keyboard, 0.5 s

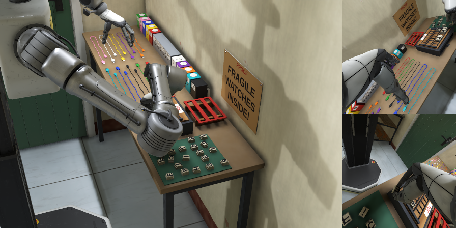R -69 948 1366, 5 100 -6, -76 8 64, 9, tips 16 34 134, 16 70 135, 7 48 67, -11 46 60. L -235 810 1774, 0 100 0, -100 0 8, 104, tips 9 10 133, 25 -112 135, 6 -113 135, -11 -113 131. Base. Camera 1048, 0 56 83, 100 0 0

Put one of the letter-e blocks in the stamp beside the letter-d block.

R> a8 r13 w57 e51 x9 thumb -1 -1 -1
